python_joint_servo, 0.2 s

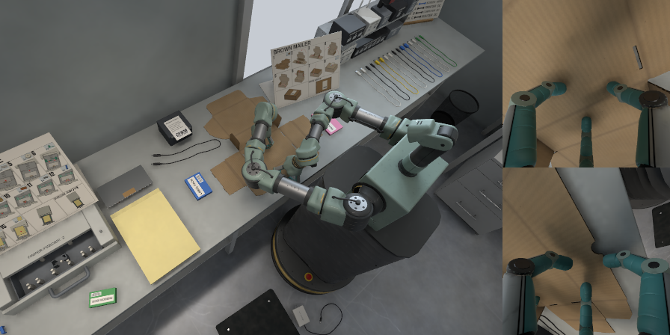R joints 82 -8 -97 106 -148 114 142, 357 126 17, 23 -2 -97, -41 90 -12, 47, tips 0 -30 133, 30 18 136, -25 14 132. L joints 74 23 -75 83 -146 118 102, 551 116 16, 0 0 -100, 10 100 0, 70, tips 0 43 146, 35 -22 145, -39 -22 146. Torso joints 295. Base. Camera 102 771 1190, 28 -40 -87, -67 -73 12
right.servo_j([1.437, -0.147, -1.692, 1.850, -2.585, 1.993, 2.485])
right.gripper.move(0.047)
right.move_thumb(0.000, -0.030, 0.133)
right.move_index(0.030, 0.018, 0.136)
right.move_middle(-0.025, 0.014, 0.132)
left.servo_j([1.290, 0.405, -1.313, 1.457, -2.542, 2.063, 1.780])
left.gripper.move(0.070)
left.move_thumb(0.000, 0.043, 0.146)
left.move_index(0.035, -0.022, 0.145)
left.move_middle(-0.039, -0.022, 0.146)
torso.move(0.295)
base.move(0.000, 0.000, 0.000)

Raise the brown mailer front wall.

right.servo_j([1.452, -0.141, -1.684, 1.844, -2.582, 1.995, 2.475])
right.gripper.move(0.031)
right.move_index(0.013, 0.008, 0.127)
right.move_middle(-0.025, 0.015, 0.132)
left.servo_j([1.266, 0.404, -1.317, 1.452, -2.552, 2.046, 1.788])
left.gripper.move(0.077)
left.move_thumb(0.000, 0.046, 0.147)
left.move_index(0.037, -0.024, 0.147)
left.move_middle(-0.042, -0.026, 0.147)
